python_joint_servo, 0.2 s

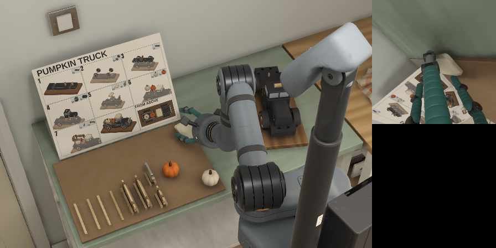R joints -68 95 71 110 138 67 -109, 642 0 45, 83 -3 -56, -56 2 -83, 80. Torso joints 829. Base. Camera -516 731 1519, 58 -36 -73, -55 -83 -2
arm.servo_j([-1.193, 1.650, 1.248, 1.921, 2.404, 1.169, -1.904])
arm.gripper.move(0.080)
torso.move(0.829)
base.move(0.000, 0.000, 0.000)

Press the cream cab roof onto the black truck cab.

arm.servo_j([-1.188, 1.643, 1.247, 1.920, 2.412, 1.158, -1.902])
arm.gripper.move(0.053)
